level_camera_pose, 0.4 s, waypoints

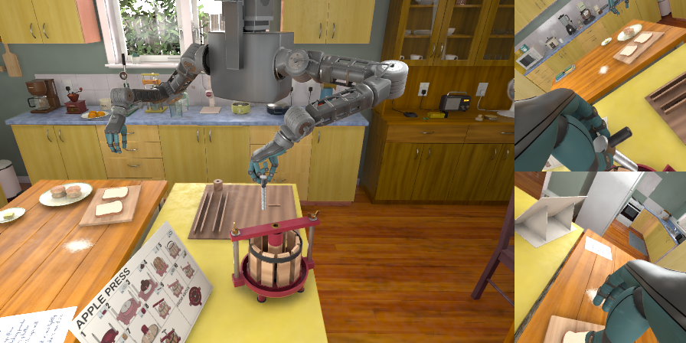R -573 490 1240, 1 100 -1, -15 -1 -99, 36, tips 15 22 124, 24 72 126, 6 72 125, -10 40 66. L 20 471 923, 0 100 0, 100 0 2, 16, tips 15 -30 124, 24 -61 125, 6 -62 125, -10 -43 56. Base. Camera 1692, 0 44 90, 100 0 0
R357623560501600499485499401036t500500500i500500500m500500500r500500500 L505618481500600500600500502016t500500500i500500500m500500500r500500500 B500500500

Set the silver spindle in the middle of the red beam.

R357622560501600499485499401036 L512611463500600500600500510002t504468486i496518493m499517492
